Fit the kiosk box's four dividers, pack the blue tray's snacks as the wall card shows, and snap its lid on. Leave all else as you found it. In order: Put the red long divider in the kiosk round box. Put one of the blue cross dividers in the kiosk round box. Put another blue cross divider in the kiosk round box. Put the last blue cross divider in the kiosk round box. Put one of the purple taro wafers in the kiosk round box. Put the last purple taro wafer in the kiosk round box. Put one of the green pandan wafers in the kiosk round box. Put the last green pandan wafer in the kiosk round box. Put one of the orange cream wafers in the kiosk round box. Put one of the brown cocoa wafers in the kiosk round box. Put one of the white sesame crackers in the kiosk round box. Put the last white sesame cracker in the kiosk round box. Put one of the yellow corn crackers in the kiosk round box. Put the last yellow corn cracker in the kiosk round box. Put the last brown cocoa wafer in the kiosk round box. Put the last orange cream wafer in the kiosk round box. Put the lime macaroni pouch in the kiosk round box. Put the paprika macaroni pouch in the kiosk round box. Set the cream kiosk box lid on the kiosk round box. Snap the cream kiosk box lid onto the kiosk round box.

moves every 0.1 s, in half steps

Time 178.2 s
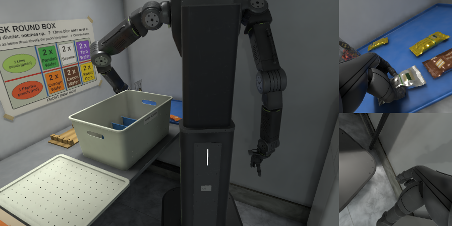C524 R602684483500598479499521598081t513490603i518589604m503590605r489590602l476588586e596564465 L448639584523597489459500409012t513478604i514444605m506463557r492466551l482467547e417542522

L502426500
L502446498t500497500i500503500
hold
L502490500500500500500t500497499i500503499
hold
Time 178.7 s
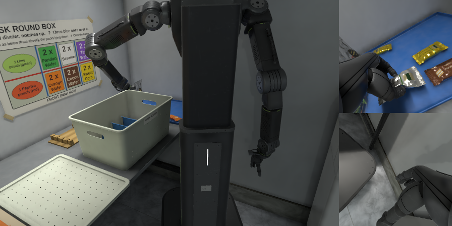C524 R602684483500598479499521598081t513490603i518589604m503590605r489590602l476588586e596564465 L448631584523597489459500409009t513476604i513446605m506463557r491466551l482466546e413533522

Lt500498500i500502500m500500501r500500501
Lt499500500i499500500
Lt500498500i500502500
Lt500499500i500502500l501500501
Lt500499500i500501500m500500501r500500501
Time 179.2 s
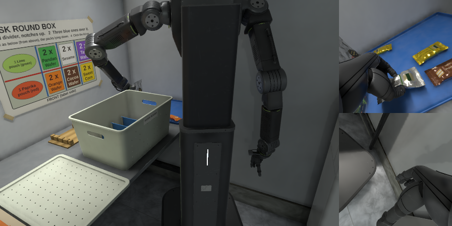C524 R602684483500598479499521598081t513490603i518589604m503590605r489590602l476588586e596564465 L448631584523597489459500409008t513476604i513446605m506463558r491466552l482466547e413533522

Ll501501501
L502486500m500500502r500500501
L502442500r500500501l500501501
L500396500502498504500l500500501
L500362498502498506500r500500501
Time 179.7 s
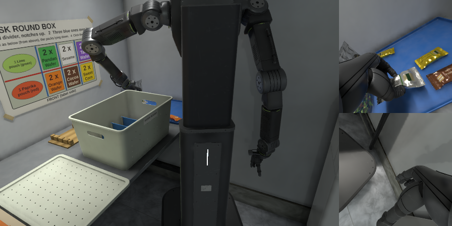C524 R602684483500598479499521598081t513490603i518589604m503590605r489590602l476588586e596564465 L448622584522597490459500409009t513476604i513446605m506463560r491466553l482467548e410527522

L502350494502496506500m499500501
L503346488502496508500
L504350476502496508500
L501358454505494510500
L497376428505494512500r500500501e499414388
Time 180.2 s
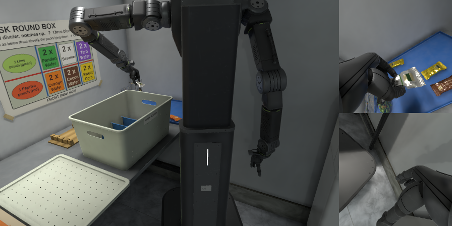C524 R602684483500598479499521598081t513490603i518589604m503590605r489590602l476588586e596564465 L447593580517598493462500408009t513476604i513446605m505464561r491466554l482467549e405506512

L491408396505494512500e510416373
L490442372505496512500
L487470357505496510500
L487488351503496510500
L484496349503496510500
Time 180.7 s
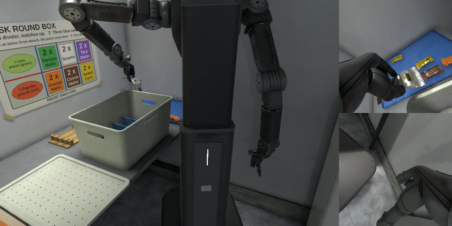C524 R602684483500598479499521598081t513490603i518589604m503590605r489590602l476588586e596564465 L443583554509600497465501406009t513476604i513446605m505464561r491466555l482467549e409490487

L484500347501496510500
L484500347501496510500
L484500347501496510500
L484500347503498510500e554420465
L485500361502498508500e543430481
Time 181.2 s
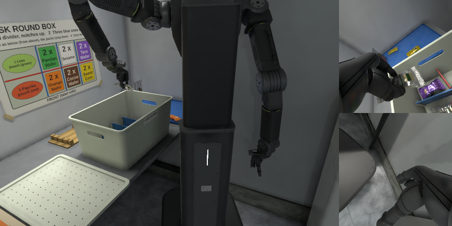C524 R602684483500598479499521598081t513490603i518589604m503590605r489590602l476588586e596564465 L439583524502600500468501405009t513476604i513446605m505464561r491466555l482467549e420476470

L488498401500498506500l500500501
hold
hold
hold
hold
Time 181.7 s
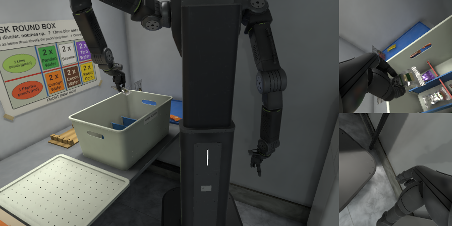C524 R602684483500598479499521598081t513490603i518589604m503590605r489590602l476588586e596564465 L438583515500600500468500405009t513476604i513446605m505464561r491466555l482467550e424470470

hold
hold
L502500502
L502502504
hold
hold
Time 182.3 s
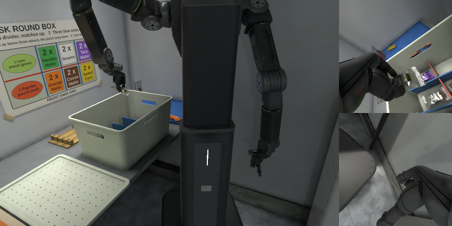C524 R602684483500598479499521598081t513490603i518589604m503590605r489590602l476588586e596564465 L438583515500600500468500405009t513476604i513446605m505464561r491466555l482467550e424470470

hold
L502542502
L502580502
L502594502
L500582502
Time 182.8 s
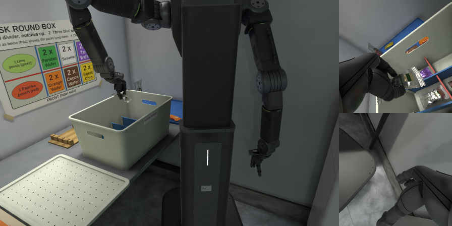C524 R602684483500598479499521598081t513490603i518589604m503590605r489590602l476588586e596564465 L438594515500600500468501405009t513476604i513446605m505464561r491466555l482467550e422481466

L502564502
L504554504500502500500e486556501
L506548506500502498500e454536561
L502562504e415536648
L496582500498500502500e403560709
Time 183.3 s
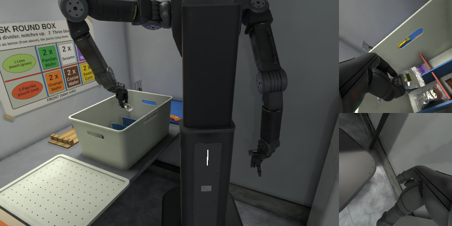C524 R602684483500598479499521598081t513490603i518589604m503590605r489590602l476588586e596564465 L439605515502600501467502406009t513476604i513446605m505464561r491466555l482467550e415491472

L492604499e422596719
L496612498496498506500
L502608498
L508594498e505614610
L510582497e514598571
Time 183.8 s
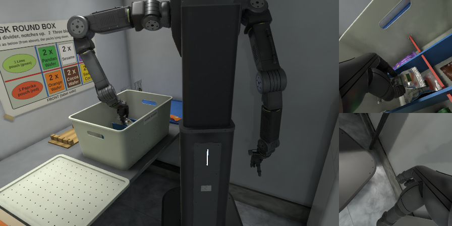C524 R602684483500598479499521598081t513490603i518589604m503590605r489590602l476588586e596564465 L437626515500600500468500405009t513476604i513446605m505464561r491466555l482467550e405512509

L510574497e519584543
L508564498t499500500i500501500m500500501e518568525
L508542499t500502500i500498500
Lt500505500i500495500
Lt500506500i500494500m500500501r500500501
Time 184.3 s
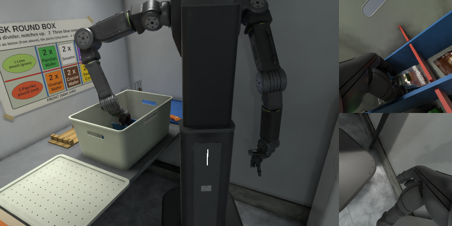C524 R602684483500598479499521598081t513490603i518589604m503590605r489590602l476588586e596564465 L439636514500600500468500405013t513479604i513443605m505464562r491466555l482467550e408525515

L502500500i500495500
hold
hold
hold
Li499499500
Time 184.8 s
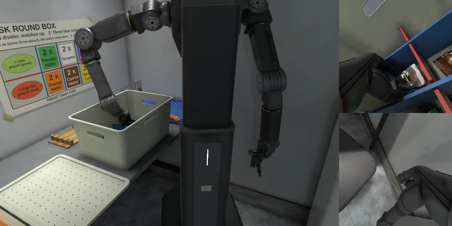C524 R602684483500598479499521598081t513490603i518589604m503590605r489590602l476588586e596564465 L439636514500600500468500405017t512482604i513440605m505464562r491466556l482467550e409525515

hold
Li499498500
L500498500t500502501
hold
hold
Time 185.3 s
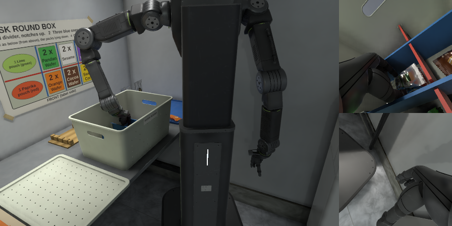C524 R602684483500598479499521598081t513490603i518589604m503590605r489590602l476588586e596564465 L439636514500600500468500405019t513483605i512438605m505464562r491466556l482467550e408525515

hold
L502478500t500498500i500501500
L502454500t500495499i500502500
L502414500t500494499i500503500m500500499r500500498l501500499
L502384500i500503500m500500498
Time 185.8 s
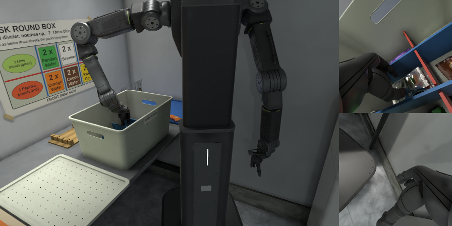C524 R602684483500598479499521598081t513490603i518589604m503590605r489590602l476588586e596564465 L438628514499600499468499405014t513478604i512440605m505464562r491466555l482467549e407519512

Re500498500 L502362502t500501500m500499500r500501500l500500501e487352427
L502352502t500502500m500500501r500500501l500500501
L502348502r500500501
L500354504m500500501
L502394504e531384452
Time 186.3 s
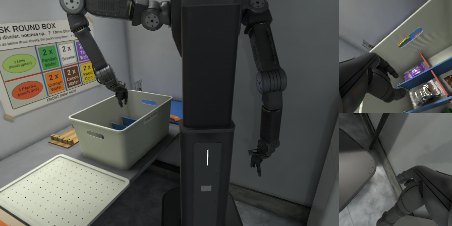C524 R602684483500598479499521598081t513490603i518589604m503590605r489590602l476588586e596564465 L438599514499600499468499405014t513480604i513441605m505464562r492466555l482467550e407488498

L502438502e525432458
L502474504t500502500i500498500e517470459
L495462518t500508500i500493500e520458473
L486434539502502500500t500513500i500487500
L473428574502504502500
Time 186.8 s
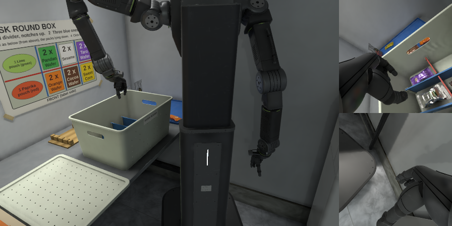C524 R602684483500598479499521598081t513490603i518589604m503590605r489590602l476588586e596564465 L437589517500600500468500405028t512488604i513432605m505464562r492466555l482467550e412475491

L462448603502508506500
L454474627502510506500
L449490637502510508500
L451496643504510508500
L459498645504510508500
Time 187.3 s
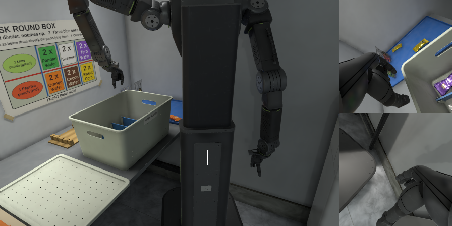C524 R602684483500598479499521598081t513490603i518589604m503590605r489590602l476588586e596564465 L428585542495600501461499408034t512493604i513428605m505464562r492466555l482467550e413471493

L475498642504510508500e475562510
L495498637504510508500e473590488
L516498631504510508500e475612482
L538496630506510508500
L560496628506510508500
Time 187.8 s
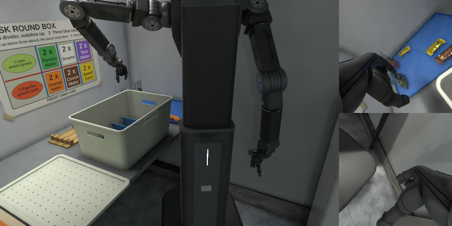C524 R602684483500598479499521598081t513490603i518589604m503590605r489590602l476588586e596564465 L430585567492600504455500411034t512493604i513428605m505464562r492466555l482467550e408488494

L582496625507510510500
L596500620505510510500
L603506616505510510500
L601516614506510508500
L597530612506510508500
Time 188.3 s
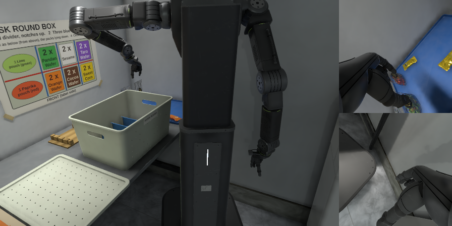C524 R602684483500598479499521598081t513490603i518589604m503590605r489590602l476588586e596564464 L447586591487599507449499414034t512493604i513428605m505464562r492466555l482467550e405505511

L587544615506512506500
L577560613506512506500e538570634
L563576612504512506500
L551590609504510508500
L541598606506510508500
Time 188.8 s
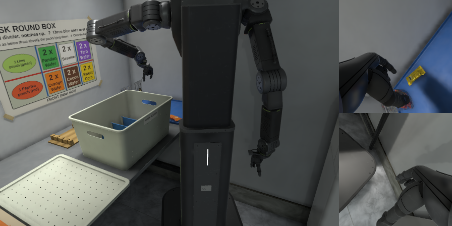C524 R602684483500598479499521598081t513490603i518589604m503590605r489590602l476588586e596564465 L460600613483598511443499418034t512493604i513428605m505463562r492466555l482467550e412519537

L533604604506510508500
L528606600506510506500
L526610599504510506500
L521594585504510506500
L516562557
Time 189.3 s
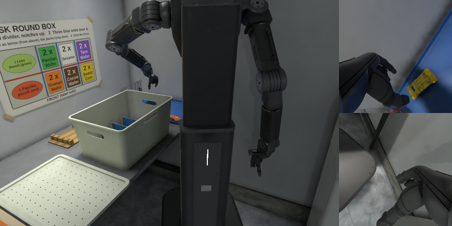C524 R602684483500598479499521598081t513490603i518589604m503590605r489590602l476588586e596564465 L466620633480597514438499422034t512493604i513428605m505463562r492466555l482467550e428531556

hold
L502510508
hold
L498500498502500500500
hold
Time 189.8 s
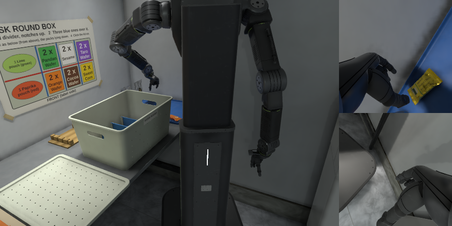C524 R602684483500598479499521598081t513490603i518589604m503590605r489590602l476588586e596564465 L466622635480597516437500423034t512493604i513428605m505463562r492466555l482467550e433533559

hold
L502544500500498500500
L502586500
L502610500500498500500
L502602500
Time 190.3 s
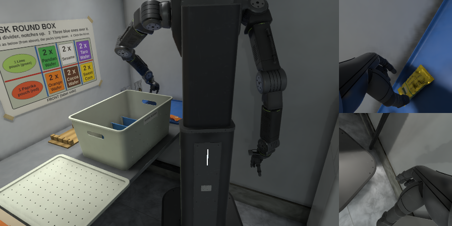C524 R602684483500598479499521598081t513490603i518589604m503590605r489590602l476588586e596564465 L466634635480597515438500422034t512493604i513428605m505463562r492466555l482467550e439539561

L502578500
L500558500
L500534502
hold
hold
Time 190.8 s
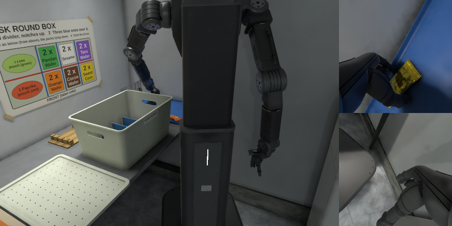C524 R602684483500598479499521598081t513490603i518589604m503590605r489590602l476588586e596564465 L466643635480597516438500422034t512493604i512429605m505463562r492466555l482467550e450543565

Lt500496500i500503500
Lt500490500i500508500
Lt500487500i500512500
Lt501488500i501512500
Lt501499500i501503500
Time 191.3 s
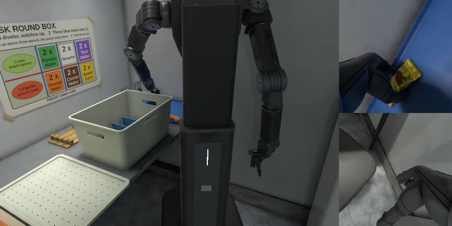C524 R602684483500598479499521598081t513490603i518589604m503590605r489590602l476588586e596564465 L467643636480597516438500422020t511483604i512437605m505464562r492466555l482467550e450543566

Lt501497499i501505499m500500499r500500499l500500499
Lt501497499i501505499m500500497r500500498l500500498
hold
L500500496t501497500m500500497r500500498l501500498
L500486496m500500498r500500498l501500498
L500468496m500500498
L500440496t500498500i500503500r500499498l500499499
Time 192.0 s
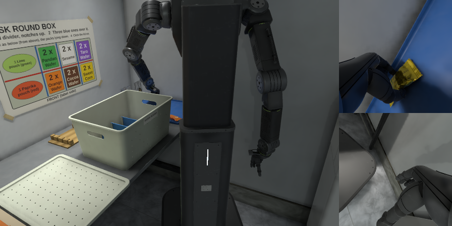C524 R602684483500598479499521598081t513490603i518589604m503590605r489590602l476588586e596564465 L467642635480597516438500422016t512481604i513440605m505463558r492466552l482467547e448543564

L498420498i500503500
L498428500t500498500
Lt500497500i500503500
Li500503500
Lt500497500
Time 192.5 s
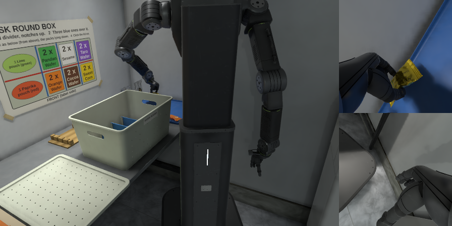C524 R602684483500598479499521598081t513490603i518589604m503590605r489590602l476588586e596564465 L466631635480597516438500422013t513479604i513443605m505464557r492465551l482466546e438540560

Lt500497500i500504500
Li500504499
L502498498t500496499
Li500503499
Lt500498500
